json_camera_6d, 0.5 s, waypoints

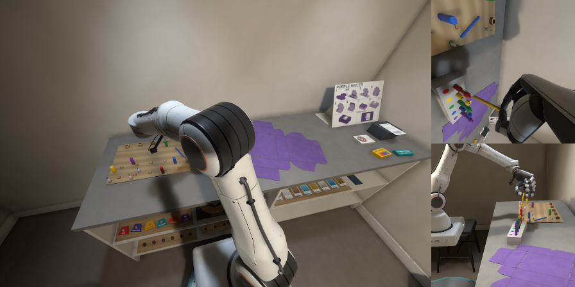R -42 -41 756, 92 31 24, -5 -52 86, 0, tips 25 55 154, 27 77 157, 9 64 91, -14 60 82, -31 59 74. Base. Camera 1519, 0 -72 -69
{"arm": {"position": [-0.042, -0.041, 0.756], "rotation": [-0.392, 0.798, 0.458, -0.050, -0.516, 0.855], "gripper": 0.000, "thumb": [0.025, 0.055, 0.154], "index": [0.027, 0.077, 0.157], "middle": [0.009, 0.064, 0.091], "ring": [-0.014, 0.060, 0.082], "little": [-0.031, 0.059, 0.074]}, "base": [0.000, 0.000, 0.000]}

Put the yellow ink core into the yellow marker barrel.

{"arm": {"position": [0.005, -0.026, 0.749], "rotation": [-0.279, 0.707, 0.650, -0.061, -0.688, 0.723], "gripper": 0.000, "thumb": [0.025, 0.058, 0.152], "index": [0.027, 0.074, 0.155], "middle": [0.009, 0.063, 0.091], "ring": [-0.014, 0.060, 0.081], "little": [-0.030, 0.058, 0.074]}, "base": [0.000, 0.000, 0.000]}
